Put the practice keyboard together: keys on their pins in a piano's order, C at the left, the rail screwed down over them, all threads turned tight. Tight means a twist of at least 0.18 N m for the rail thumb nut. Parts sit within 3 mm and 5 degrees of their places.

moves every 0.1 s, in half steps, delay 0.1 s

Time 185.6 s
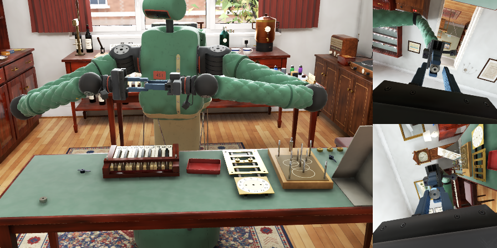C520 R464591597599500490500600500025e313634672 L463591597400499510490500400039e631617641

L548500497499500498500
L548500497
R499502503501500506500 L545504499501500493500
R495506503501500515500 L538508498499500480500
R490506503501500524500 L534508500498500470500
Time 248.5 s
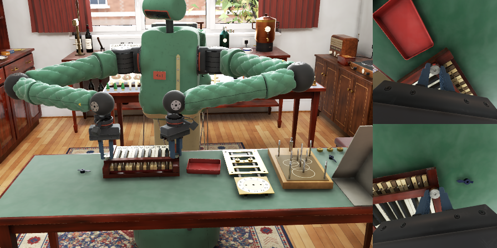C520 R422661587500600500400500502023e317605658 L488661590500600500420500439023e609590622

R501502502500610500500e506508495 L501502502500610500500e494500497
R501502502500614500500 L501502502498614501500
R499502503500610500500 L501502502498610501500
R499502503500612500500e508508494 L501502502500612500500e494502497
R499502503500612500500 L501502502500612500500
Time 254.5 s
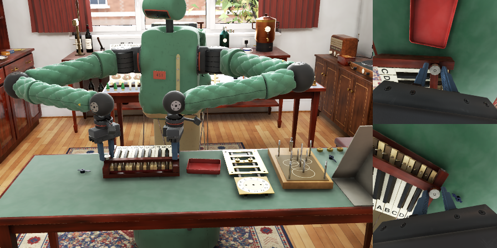C520 R422661587500600500428500430029e317604658 L488661590500600500486500401032e609590622

hold
hold
hold
R501500502498538501500 L501500502500538500500
R501500502498578501500 L501500502500578500500
R500500500500598500500e507506492 L501500502498598501500e495498496
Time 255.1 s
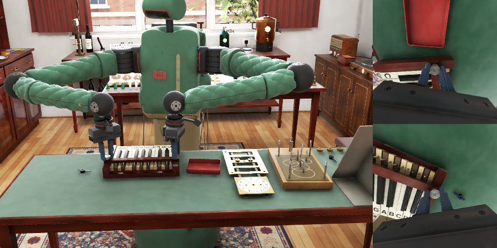C520 R422661587500600500416500446023e317605658 L488661590500600500467500406023e609591622

R500500500500606500500 L501500502498606501500
R500500500500612500500 L501500502500612500500
R500500500500612500500e506508495 L501500502500612500500
R500500500500612500500 L501500502500610500500
R500500500500614500500e507504492 L501500502500612500500e495498494
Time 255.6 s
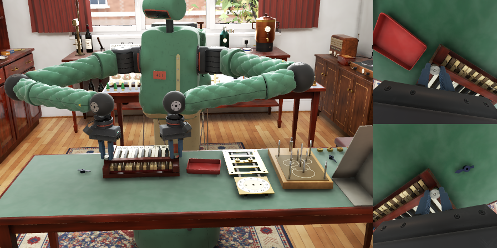C520 R422661587500600500409500542023e317607658 L488661590500600500403500477023e609591622

R498500501500610500500 L501500502500610500500
R498500501500612500500 L501500502498612501500
R498500501500610500500e508508494 L501500502498610501500e495500498
R498500501500614500500 L501500502500614500500
R498500501500612500500 L501500502500612500500
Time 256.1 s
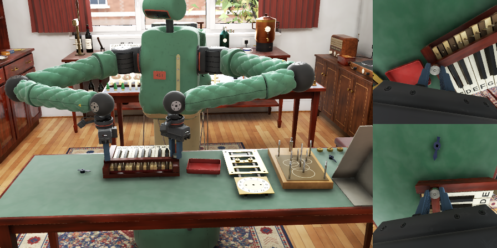C520 R422661587500600500489500599023e317608658 L488661590500600500430500572023e609590622

R498500501500612500500e508508494 L501500502500612500500e494500497
R499500503500612500500 L501500502500612500500
R499500503500612500500 L501500502500610500500
R499500503500612500500e508508494 L501500502498612501500e492502497
R499500503500614500500 L501500502498614501500
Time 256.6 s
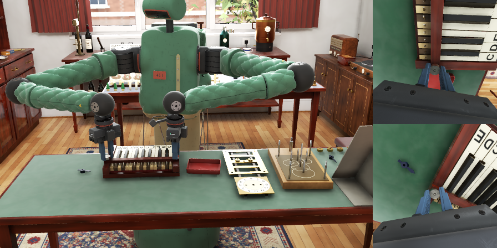C520 R422661587500600499581501559023e318611658 L488661590500600500526500596023e609590622

R499500503500612500500 L501500502498612501500
R499500503500610500500e506508495 L501500502498610501500e491500496
R499500503500612500500 L499500503498612501500
R499500503499612498500 L499500503498612501500
R499500503499614498500e508510494 L501500502500614500500e495502494
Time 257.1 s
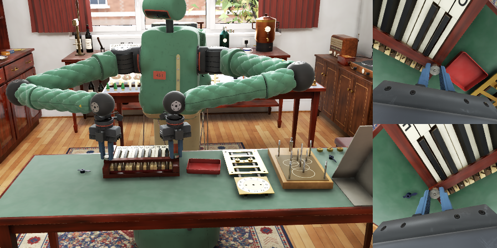C520 R422661587499600500592500461023e318612658 L488661590500600500596500526023e609590622

R501500502500614500500 L501502502500614500500
R501500502500610500500 L501502502500612500500
R501500502500610500500e506510495 L501502502498610501500e493500495
R501500502500606500500 L499502503498604501500
R501500502500592500510 L499502503500592500510
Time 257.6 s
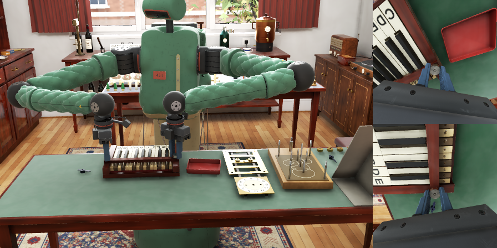C520 R422661587500600500514500401023e318615659 L488661590500600500572500431023e609590622

R501500502500556500509 L499502503500556500509
L501502502500520500500
hold
R501502502500494500500 L501500502498492501500
R501502502500462500500 L501500502498460501500
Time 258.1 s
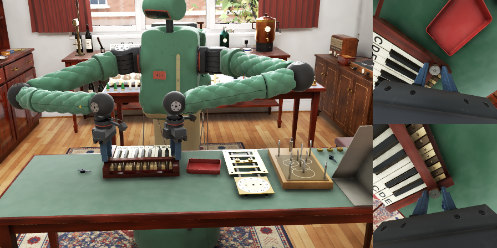C520 R422661587500600500480500402032e319617659 L488662590500600500545500411032e609590622

R501500502500426500500e503490494 L501500502500426500500e494498497
R501500502500402500500 L501500502500404500500
R501500502500392500500 L499500503500392500500
R499502503500390500500e503490494 L499502503500390500500e492504493
R501500502500388500500 L501502502500388500500
